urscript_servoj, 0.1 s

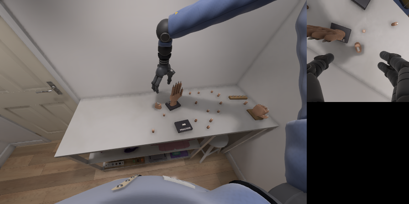R joints 121 19 -124 107 -61 22 40, 729 -44 1123, -1 -1 -100, -70 72 0, 111, tips 0 -71 177, 15 63 178, -15 63 178. Torso joints 794. Base. Camera 136 -1 1608, 66 3 -75, 4 -100 0
servoj([2.1106, 0.3382, -2.1576, 1.8683, -1.0669, 0.3767, 0.6996])
rq_move(68)
set_thumb([0.000, -0.071, 0.177])
set_index([0.015, 0.063, 0.178])
set_middle([-0.015, 0.063, 0.178])
set_torso([0.794])
set_base([0.000, 0.000, 0.0000])

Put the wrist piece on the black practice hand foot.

servoj([2.0371, 0.2797, -2.2196, 1.8244, -0.9851, 0.3044, 0.4365])
rq_move(98)
set_thumb([0.000, -0.063, 0.177])
set_index([0.015, 0.051, 0.178])
set_middle([-0.015, 0.051, 0.178])
set_torso([0.793])
set_base([0.000, 0.000, 0.0004])
